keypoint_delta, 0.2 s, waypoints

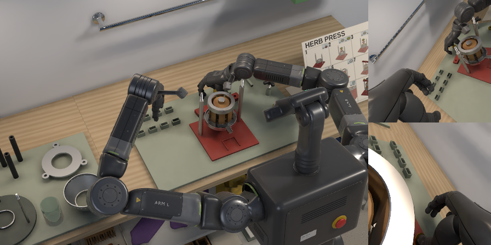R 90 1390 1386, -7 100 -2, -88 -6 47, 43, tips 14 17 124, 24 76 125, 6 76 125, -10 40 66, -21 39 60. L -92 1150 1090, 0 100 0, -9 0 -100, 40, tips 15 -20 125, 23 -74 125, 6 -74 125, -10 -40 66, -21 -39 60. Base. Camera 1434, -1 74 67, 100 1 0

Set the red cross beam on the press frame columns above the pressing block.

R514502509499501492499500510t497495501i500500500m500500500r500501500l500500499 L500500500500500496500500505t500500500i500500500m500500500r500500500l500500499 B500500500
